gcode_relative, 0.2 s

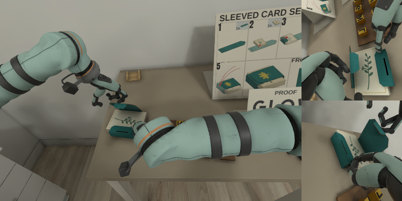R 416 178 27, 4 5 -100, 72 69 6, 0, tips 28 66 80, 25 93 102, 5 34 54. L 470 307 105, -19 21 -96, -68 68 28, 28, tips 13 -11 90, 13 -68 91, 5 -37 62. Base. Head 22 30. Camera 225 35 438, 63 32 -71, 36 -93 -10

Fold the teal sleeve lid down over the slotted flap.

T2 G91 G1 X-16.2 Y-3.2 Z-15.0 A-3.3 B-2.8 C0.1 S27.9
